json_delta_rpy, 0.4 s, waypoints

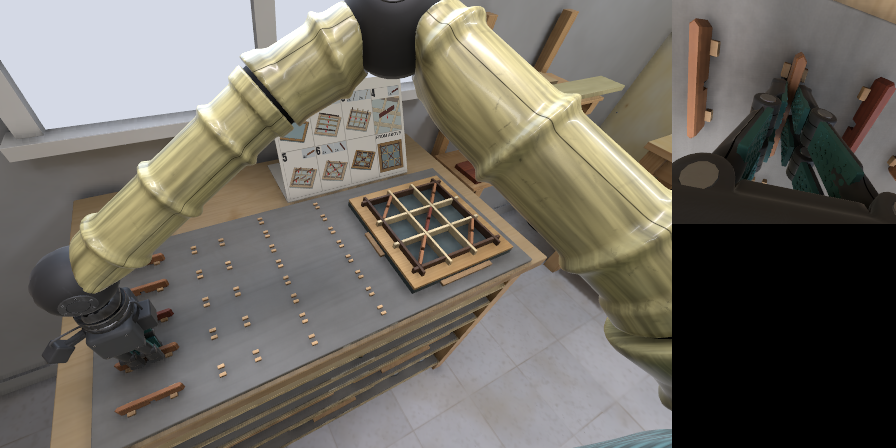R 611 253 39, 0 0 -100, 99 -13 0, 7. Base. Camera 268 131 621, 54 -43 -72, -55 -83 8

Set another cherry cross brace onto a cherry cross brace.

{"arm": {"position": {"x": -1.1, "y": -3.9, "z": 44.6}, "rotation": {"roll": 0.0, "pitch": 0.0, "yaw": -0.5}, "grip": 0.00}}
